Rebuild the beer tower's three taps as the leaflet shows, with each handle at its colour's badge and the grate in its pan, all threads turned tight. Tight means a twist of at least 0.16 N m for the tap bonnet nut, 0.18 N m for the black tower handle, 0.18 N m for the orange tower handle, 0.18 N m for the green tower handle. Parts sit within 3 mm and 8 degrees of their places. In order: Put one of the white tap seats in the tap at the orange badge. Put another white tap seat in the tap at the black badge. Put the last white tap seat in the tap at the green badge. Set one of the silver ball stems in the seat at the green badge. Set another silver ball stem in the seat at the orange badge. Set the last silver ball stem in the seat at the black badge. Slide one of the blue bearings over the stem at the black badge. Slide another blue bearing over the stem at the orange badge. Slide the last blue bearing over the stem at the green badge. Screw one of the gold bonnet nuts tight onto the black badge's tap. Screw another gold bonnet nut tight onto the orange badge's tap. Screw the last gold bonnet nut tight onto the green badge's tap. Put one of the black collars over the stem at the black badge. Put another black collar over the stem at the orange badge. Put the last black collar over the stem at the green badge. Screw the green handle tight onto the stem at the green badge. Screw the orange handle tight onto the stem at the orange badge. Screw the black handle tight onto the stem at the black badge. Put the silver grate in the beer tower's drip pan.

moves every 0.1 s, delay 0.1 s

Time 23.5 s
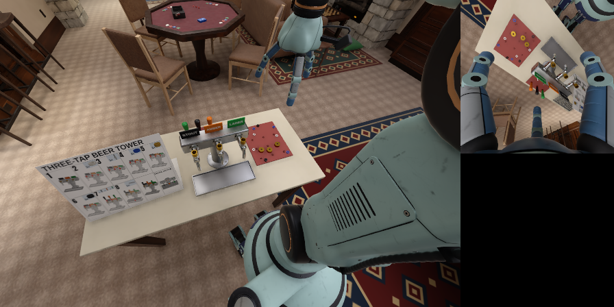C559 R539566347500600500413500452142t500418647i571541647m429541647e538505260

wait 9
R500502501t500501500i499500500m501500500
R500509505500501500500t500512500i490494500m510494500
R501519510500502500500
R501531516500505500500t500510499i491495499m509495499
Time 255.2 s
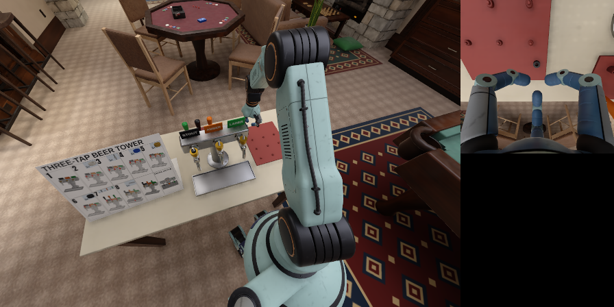C559 R526664394500600499402500522027t500479633i519511633m481511633e532544330

R500513500
R500505500
hold
hold
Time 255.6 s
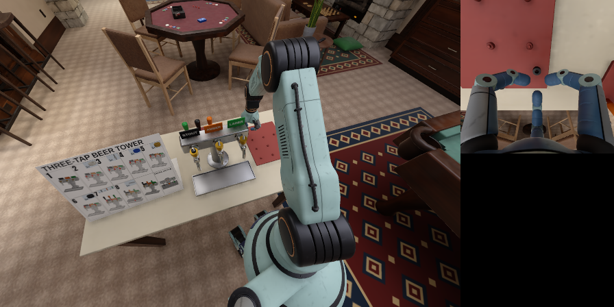C559 R526672394500600500402500522027t500479633i519511633m481511633e531548333

hold
R500508500
R500516500
R500520501
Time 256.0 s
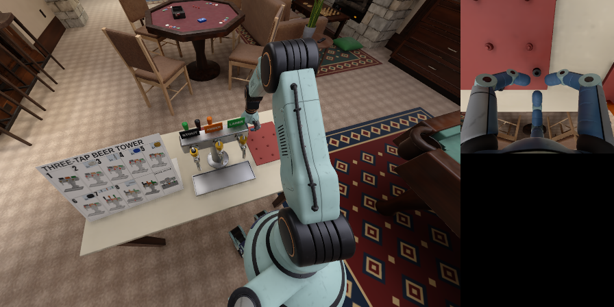C559 R526674394500600500402500522027t500479633i519511633m481511633e531549334

R500520500
R501517500
R501513500
R500509500
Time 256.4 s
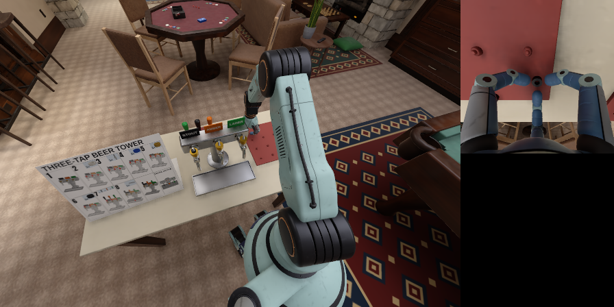C559 R526682395500600500402500522027t500479633i519511633m481511633e531554336

R500506500
R500503500
Rt500499500
Rt500505500i496497500m505497500
hold
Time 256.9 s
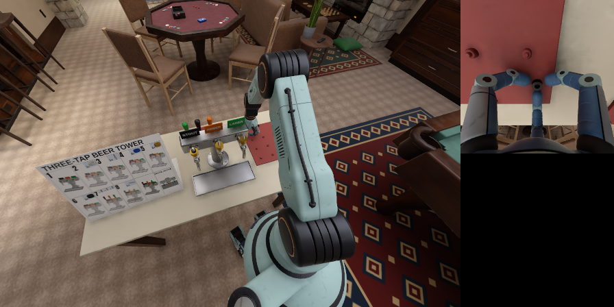C559 R526684395500600500402500522027t500479633i519511633m482511633e531556338

Ri496498500
Rt500503500i496498500m504497500
Rt500503500i496498500m504498500
Rt500504500i500500501m501500500
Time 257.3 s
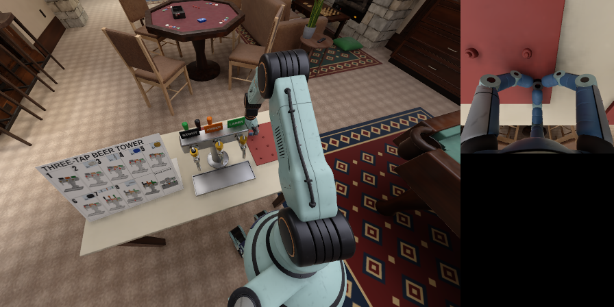C559 R526684395500600500402500522016t500484632i514508632m487508633e531556337

Rt500500499i498499498m502499498
Rt500502497i495497496m505497496
Ri494497496
Ri495497497
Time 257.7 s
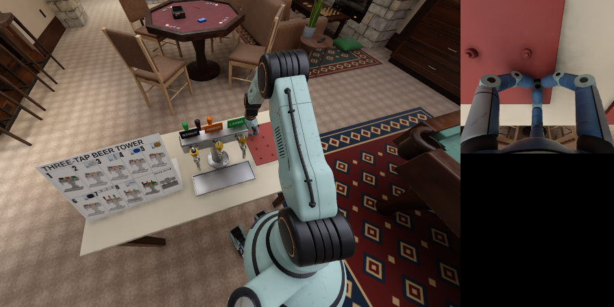C559 R526684395500600500402500522013t500485631i513507632m488507632e531556337

Rt500502499
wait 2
R500494500
R500486500
R500473500
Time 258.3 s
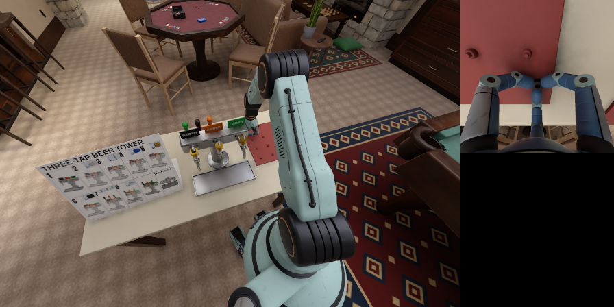C559 R526683394500600500402500522013t500485631i513507631m488506632e531555337

R499462499
R499452498
R498447497
R496445494
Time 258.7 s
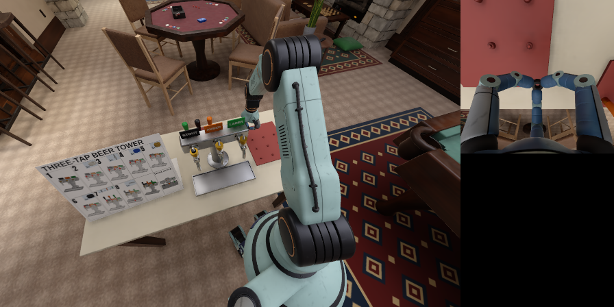C559 R526667394500600501402499522013t500485631i513507631m488506631e531545331

R494445493
R492445491
R489446489
R485449487
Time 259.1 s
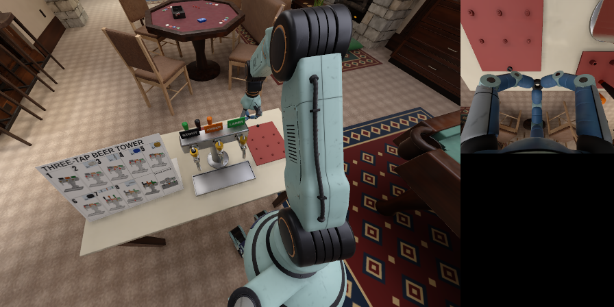C559 R523643391500600501402499522013t500485631i513507631m488506631e532532319

R481450485
R476453484
R471457482
R466462478
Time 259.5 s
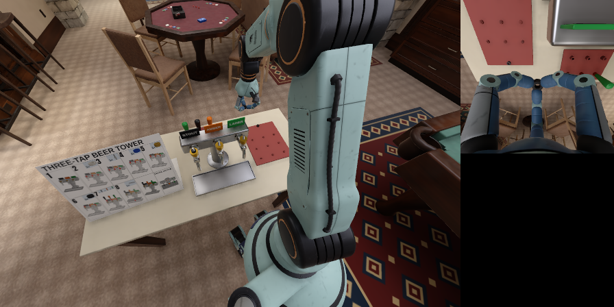C559 R515622385500600501402500522013t500485631i513507631m488506631e530522307

R463466474
R465473468499499500500m505499498
R469479462
R477486454499500500500
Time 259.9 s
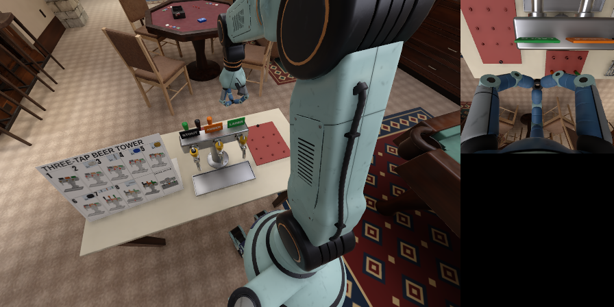C559 R500607373500600501402500521013t500485631i513507631m488506632e528516296

R485493448
R493501446
R496508446
R494516449
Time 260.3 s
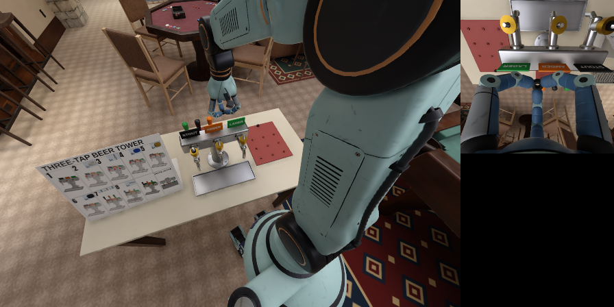C559 R493603352501600501402500521013t500485631i513507632m488507632e531509281

R491523456
R492523473
R495520488
R498513496
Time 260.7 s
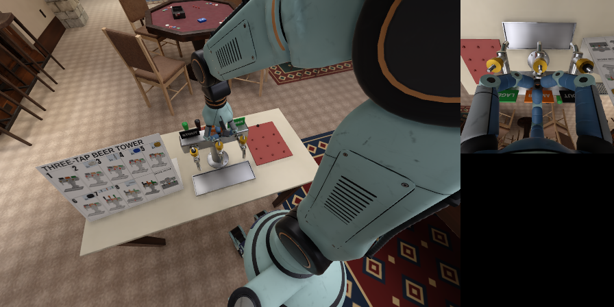C559 R490612334501600501402501521013t500485631i513507632m488507632e534507273

R499506498
hold
hold
hold
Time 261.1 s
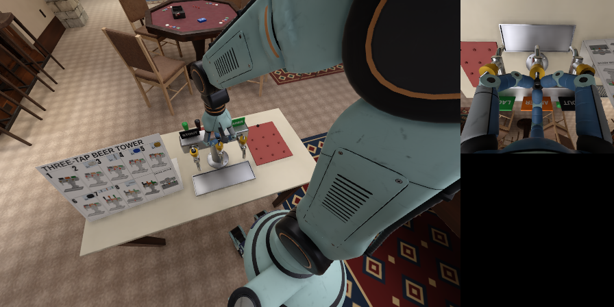C559 R489615333500600500402500521013t500485631i513507632m488507632e533507274

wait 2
R500501500
R500504501
R501505501
R501505501
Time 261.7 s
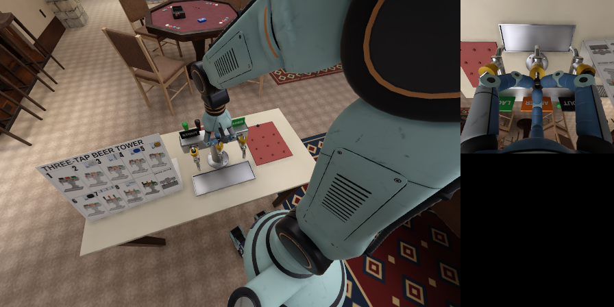C559 R489616333500600500402500521013t500485631i513507632m488507632e533507274

R500506500
R500506500
R500506500
R500505500
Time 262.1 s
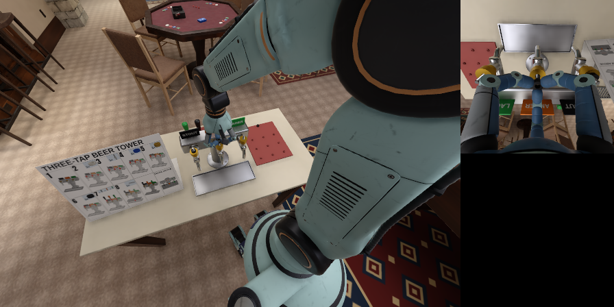C559 R489618333500600500402500521013t500485631i513507632m488507632e532507275

R500505500m504497497
R500505500
R500506500
R500506500
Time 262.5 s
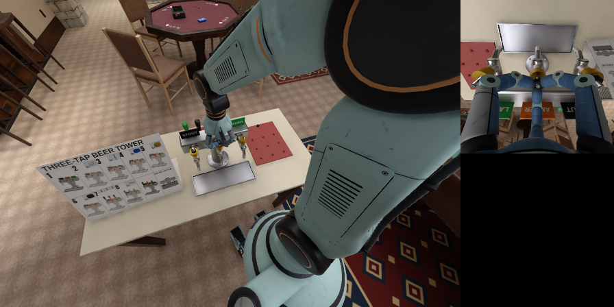C559 R489621333500600500402500521013t500485631i513507632m488506632e531508276

R500505500
R500505500
R500504500
R500502500
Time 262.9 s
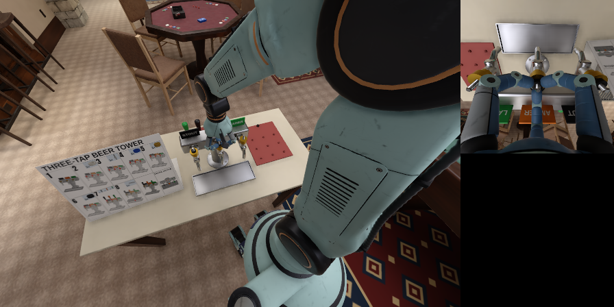C559 R489623333500600500402500521013t500485631i513507632m488506632e530508278

R500500500
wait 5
Rt500501500i497498499m503499499
R500499500i499500500m501500500
Rt500498500i501501500m499501500
Rt500496500i503502500m497502500
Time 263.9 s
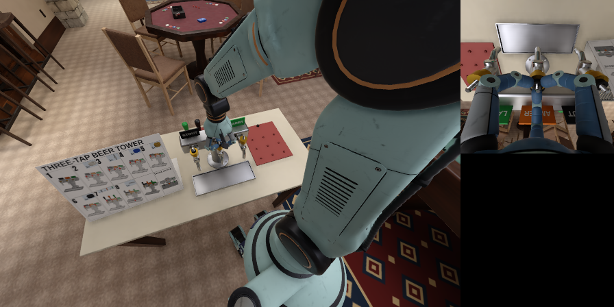C559 R489623333500600500402500521014t500485632i514507632m488506632e530508277

Rt500494500i505503499m494503499
Ri505503500m494504500
Ri503502500
R500498500i501501501m499501501
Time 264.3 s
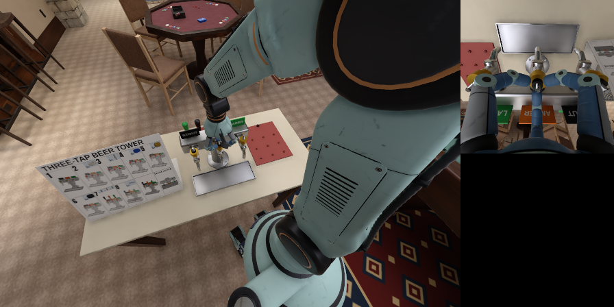C559 R489623333500600500402500521025t500479632i518510632m483509631e530508277

R500489500
R501479501
R504471507
R508470515
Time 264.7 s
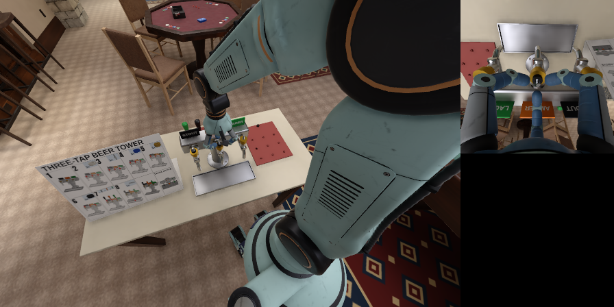C559 R489618333500600500402500521027t500478632i519511632m482510632e532507275

R513479530
R517490544500500500500
R516501551
R513508552m500501500
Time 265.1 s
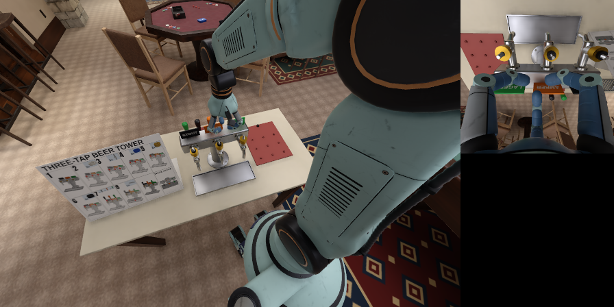C559 R495609345500600500402500521027t500478632i519511632m482510632e532508278

R513513551
R514516550
R518519549
R522522546
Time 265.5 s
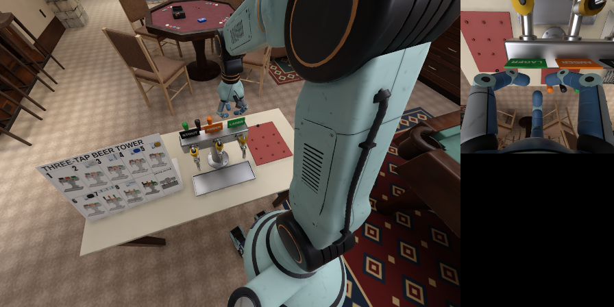C559 R501613367500600499402500521027t500478632i519511632m482511632e528515294

R527525542
R531526537
R535528532
R537530529
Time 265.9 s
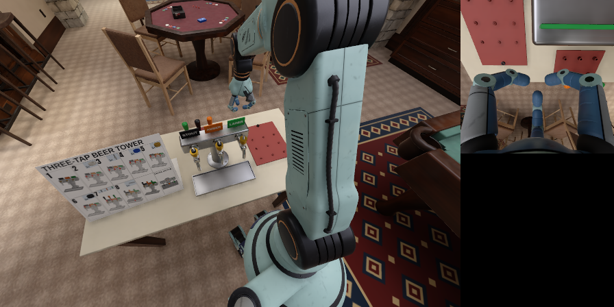C559 R512623385500600499402500521027t500478632i519511632m482511632e529524309

R537531526
R536533524
R534535523
R532538523
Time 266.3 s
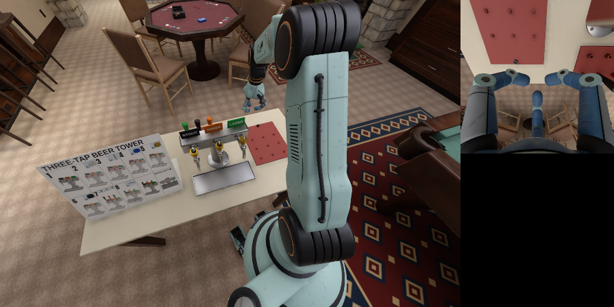C559 R528637397500600499402500521027t500478632i519511632m482511632e534533321

R528542523
R523546522
R516547517
R510546513
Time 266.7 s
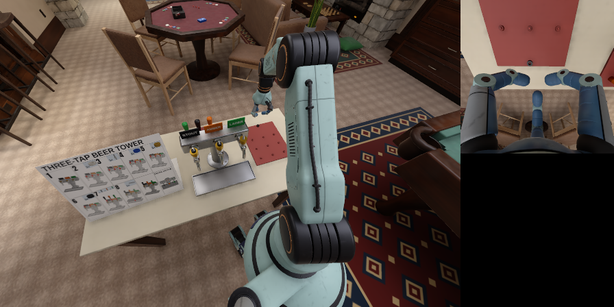C559 R540654407500600499402500521027t500478632i519511632m482511632e539547333

R505537507
R501525502
R500513500
R500506500
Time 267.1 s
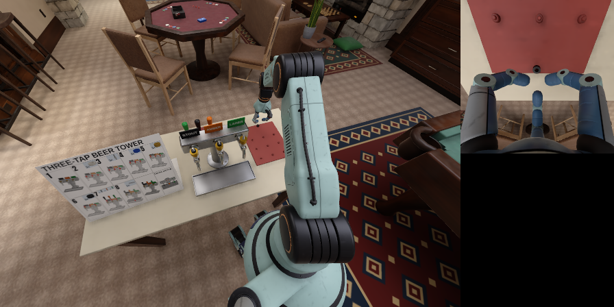C559 R543670410500600499402500521027t500478632i519511632m482511632e541558339

hold
hold
hold
R500508500
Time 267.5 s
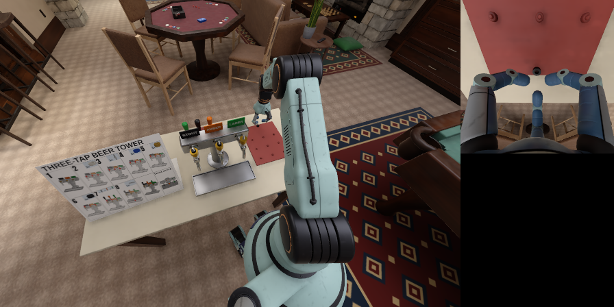C559 R543672411500600500402500521027t500478632i519511632m482511632e541559340

R500516500
R500520501
R501520501
R501517500
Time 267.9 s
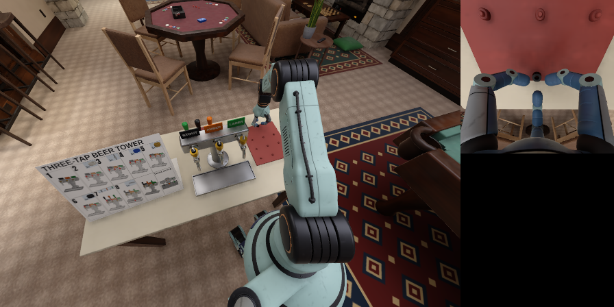C559 R544678411500600500402500521027t500478632i519511632m482511632e541563342

R500514500
R500509500
R500505500
R500502500
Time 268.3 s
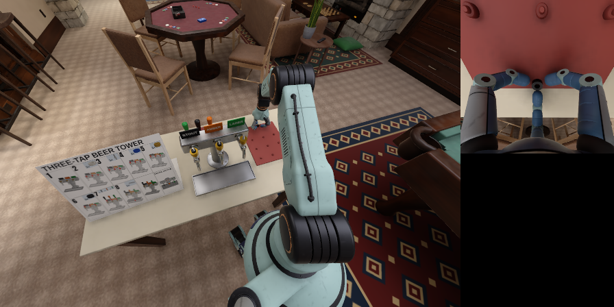C559 R544684411500600500402500521027t500478632i519511632m482511632e541567343

Rt500505500i496498500m504497500
hold
Rt500504501m504497500
Rt500503501i496498501m502499500
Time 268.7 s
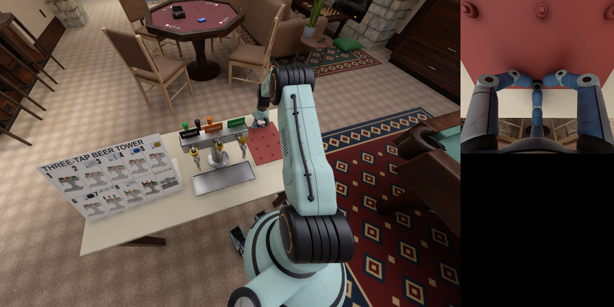C559 R544684411500600500402500521020t500483632i516509632m484509633e541567343

Rt500503501m500500499
Rt500503500i496498500m500500499
Rt500504500i498499500
Rt500500499i498499498m504498498
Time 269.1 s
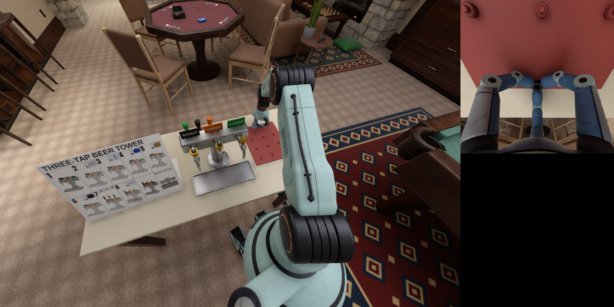C559 R544684411500600500402500521016t500486632i513508633m484509633e541567343

Rt500502498i496497497m507496497
Ri495497497m507496496
R500501499
hold
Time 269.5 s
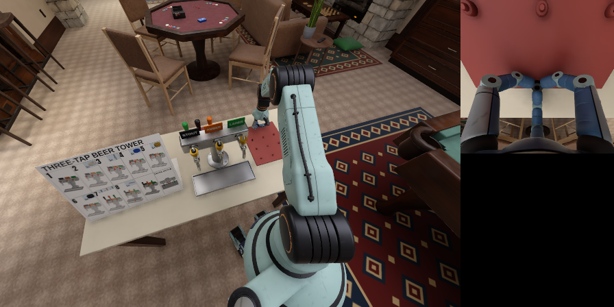C559 R544684411500600500402500521014t500486632i512507632m485508632e541567343

Ri497497498
hold
hold
R500494500
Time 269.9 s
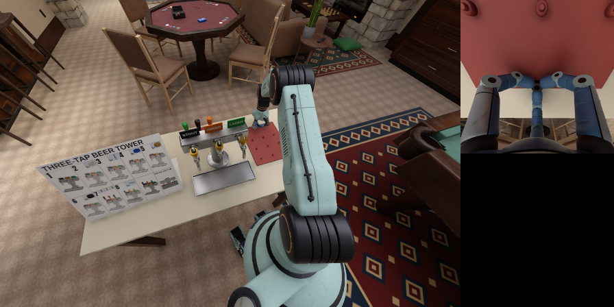C559 R544684411500600500402500521014t500486631i512507631m485508632e541567343

R500487498
R498476492
R495467485i496498498m504498498
R495462476
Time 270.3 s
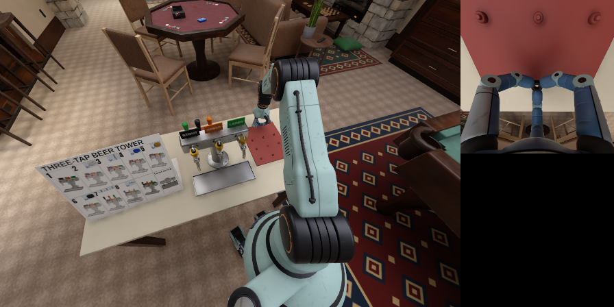C559 R543676408500600500402500521013t500486632i512507632m486508632e541562341

R496459468
R498459464
R500460462
R501462462
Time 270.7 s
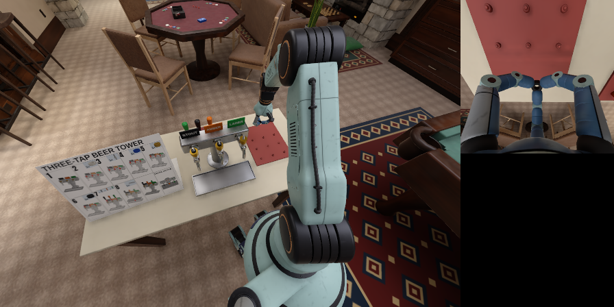C559 R542659395500600501402500521013t500486632i512507632m486508632e539542330

R501461461
R500462461
R497462461
R491462463
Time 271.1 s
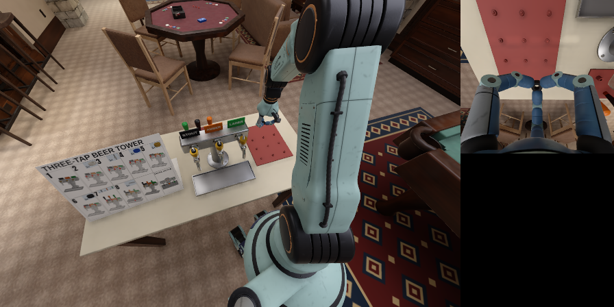C559 R541643378500600501402500521013t500486632i512507632m486508632e539525314

R486462464
R480463466
R474464469
R470466470
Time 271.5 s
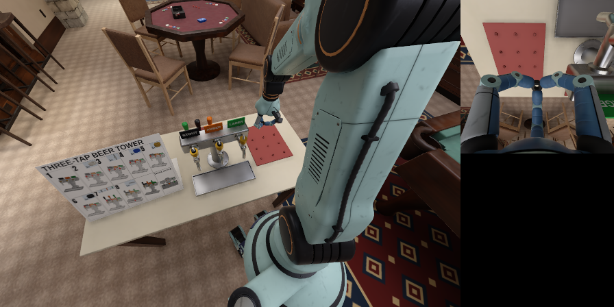C559 R535627362500600501402500521013t500486632i512507632m486508632e537513295

R467467470
R465470469
R467474469
R473484471
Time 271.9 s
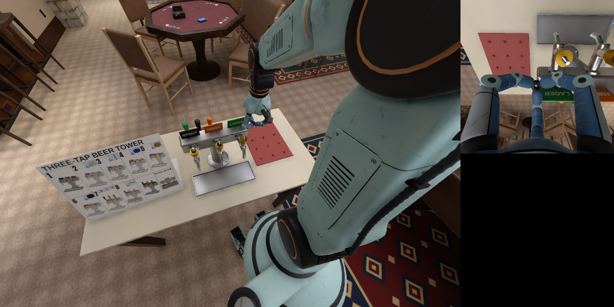C559 R521613349500600501402500521013t500486632i512507632m486508632e536507277

R480496474
R488507483t500503498i497497497m503497498
R495513493
R498511498
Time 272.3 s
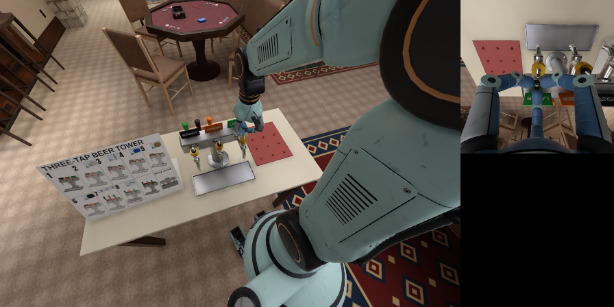C559 R513613340500600500402500521013t500486632i512507631m486508632e538506269

R499506499
hold
hold
hold
hold
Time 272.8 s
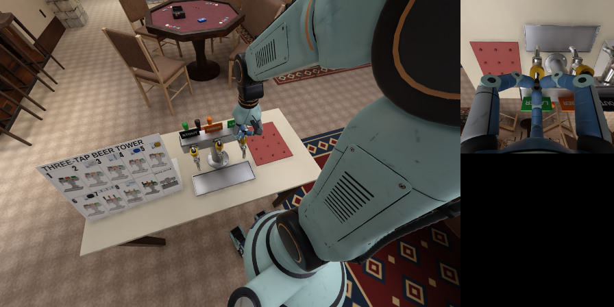C559 R513615340500600500402500521013t500486632i512506631m486507632e537506270

hold
R500501500
R500503500
R500505500
R500506500
R500506500
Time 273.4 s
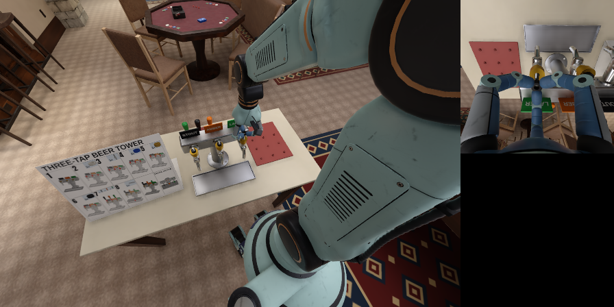C559 R513616340500600500402500521013t500486632i512506631m486507632e537506271

R500506500
R500505500
R500505500
R500505500
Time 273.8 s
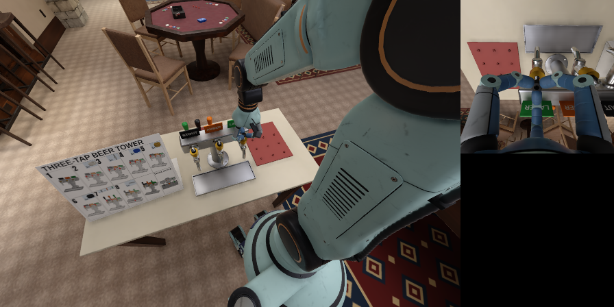C559 R513619340500600500402500521013t500486632i512506631m486507632e536506273

R500506500
R500506500
R500505500
R500505500
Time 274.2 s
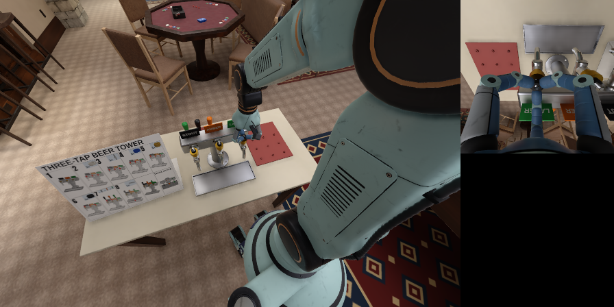C559 R513621340500600500402500521013t500486632i512506631m486507632e536507274

R500506500
R500504500
R500502500
R500500500
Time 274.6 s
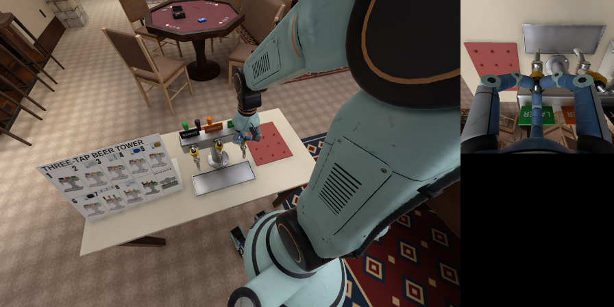C559 R513623340500600500402500521013t500486631i512506631m486507632e535507275

hold
hold
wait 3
R500500500t500502499i499498500m502499500
R500499500t500501500i499500500m501500500
